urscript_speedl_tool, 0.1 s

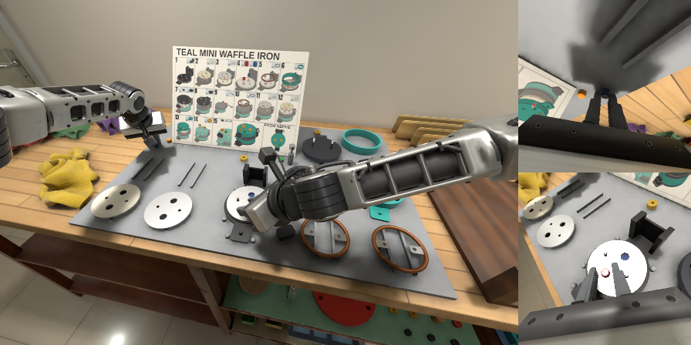R -25 364 291, -53 71 47, 66 0 75, 26. L -345 377 569, -15 88 44, -95 0 -33, 14. Base. Head 1 42. Camera 409, 0 67 74, 100 0 0

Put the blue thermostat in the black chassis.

speedl(in_tool([0.009, 0.002, -0.044, -0.01, -0.03, 0.05]), a=5) # right
rq_move(195) # right
speedl(in_tool([-0.011, -0.003, -0.034, 0.00, 0.00, 0.00]), a=5) # left
rq_move(232) # left
set_base([0.000, 0.000, 0.00])
set_head([0.00, 0.00])
